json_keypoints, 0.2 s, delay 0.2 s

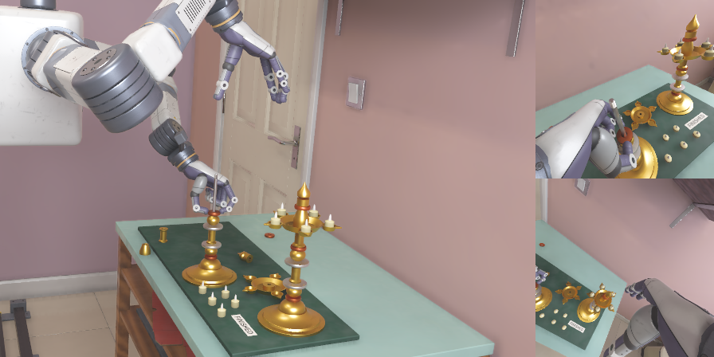R 392 -343 1294, 0 0 -100, 100 0 0, 96, tips 15 -12 123, 21 106 124, 4 106 125, -13 107 122, -28 104 102. L 440 -78 969, -6 -43 -90, -99 17 -2, 15, tips 17 -26 107, 17 -66 108, 6 -45 63, -10 -42 56, -22 -42 51. Base. Camera -83 -1474 1440, 41 88 -24, 91 -40 8
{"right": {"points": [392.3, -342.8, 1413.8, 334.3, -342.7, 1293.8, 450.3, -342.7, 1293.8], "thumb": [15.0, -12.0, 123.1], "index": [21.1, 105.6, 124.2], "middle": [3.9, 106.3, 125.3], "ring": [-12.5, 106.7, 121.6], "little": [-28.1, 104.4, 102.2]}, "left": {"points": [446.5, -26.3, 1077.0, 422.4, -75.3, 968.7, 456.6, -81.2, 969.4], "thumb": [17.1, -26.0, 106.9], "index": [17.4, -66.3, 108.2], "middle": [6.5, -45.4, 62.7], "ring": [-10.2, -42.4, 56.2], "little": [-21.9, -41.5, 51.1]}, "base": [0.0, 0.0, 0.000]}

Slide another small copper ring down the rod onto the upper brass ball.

{"right": {"points": [392.2, -342.8, 1413.7, 334.2, -342.7, 1293.7, 450.2, -342.7, 1293.7]}, "left": {"points": [446.2, -26.2, 1074.1, 420.3, -74.9, 965.7, 458.4, -81.4, 966.5], "thumb": [16.6, -22.0, 106.8], "index": [16.5, -70.2, 108.1], "middle": [6.5, -44.9, 63.2], "ring": [-10.4, -42.6, 56.0], "little": [-21.6, -41.4, 51.7]}}
